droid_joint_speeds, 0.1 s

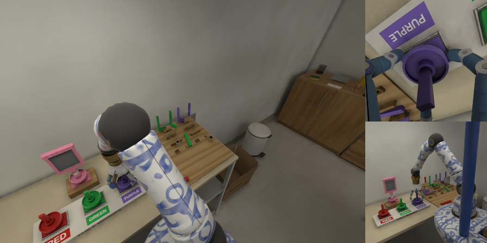R joints -17 32 -5 111 5 37 -21, 487 96 926, 1 1 -100, 87 49 1, 77, tips 0 -47 147, 40 22 146, -40 23 147. Torso joints 584. Base. Camera 9 101 1618, 62 -45 -65, -59 -81 0

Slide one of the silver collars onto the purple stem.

[0.00, 0.00, 0.00, 0.00, 0.00, 0.00, 0.00, 0.43, 0.000, 0.000, 0.000, 0.000, 0.000, 0.000, 0.000, 0.000, 0.000, 0.000, 0.000, 0.000, 0.00]
